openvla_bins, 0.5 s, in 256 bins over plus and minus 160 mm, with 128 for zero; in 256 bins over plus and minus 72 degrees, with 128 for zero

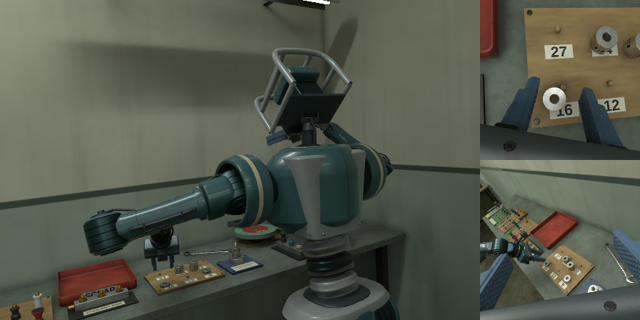R 116 -76 1361, -92 38 6, 10 8 99, 110. L -263 361 1198, -8 81 59, 97 -8 23, 45. Base. Camera 1365, -6 -100 -7

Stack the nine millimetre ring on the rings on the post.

128 128 128 128 128 128 255 130 161 130 128 128 128 104 128 128 128
